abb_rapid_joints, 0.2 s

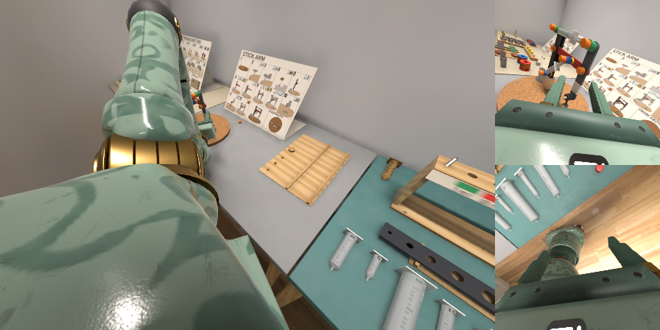R joints 126 58 -76 135 -106 131 -146, 346 -222 254, 0 0 -100, 0 -100 0, 110. L joints -6 118 -64 133 49 -144 62, 231 666 138, 32 95 6, 93 -32 18, 46. Torso joints 204. Base. Head 66 46. Camera 161 74 457, 28 64 -72, 91 -41 0
T_ROB_R: MoveAbsJ [126.4,58.1,-75.7,134.5,-105.7,131.2,-145.9], vmax, fine, tool0;
T_ROB_R: g_MoveTo 110.0;
T_ROB_L: MoveAbsJ [-6.4,117.5,-64.0,133.3,49.2,-143.6,62.4], vmax, fine, tool0;
T_ROB_L: g_MoveTo 46.0;
Set_torso [203.7];
Set_base [0.0,0.0,0.0];
Set_head [66.0,45.8];

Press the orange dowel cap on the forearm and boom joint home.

T_ROB_L: MoveAbsJ [-0.9,115.2,-53.1,132.6,68.3,-145.3,47.4], vmax, fine, tool0;
Set_base [0.0,0.1,0.0];
